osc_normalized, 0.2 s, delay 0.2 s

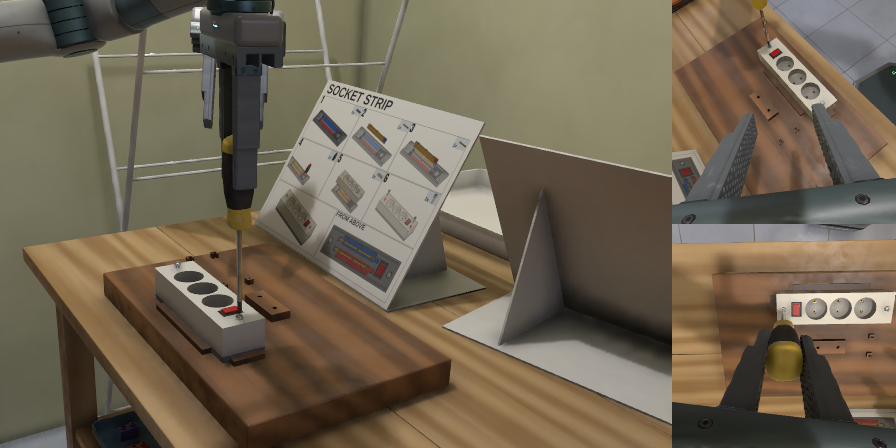R 538 -215 251, 0 -1 -100, 3 100 -1, 29. L 613 18 263, -26 -61 -75, -92 39 0, 56. Base. Camera 276 -952 463, 44 84 -32, 89 -45 5

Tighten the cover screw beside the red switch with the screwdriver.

[-0.001, 0.002, 0.001, 0.002, -0.010, 0.701, 0.71, 0.000, 0.000, 0.000, 0.000, 0.000, 0.000, 0.12, 0.000, 0.000, 0.000]
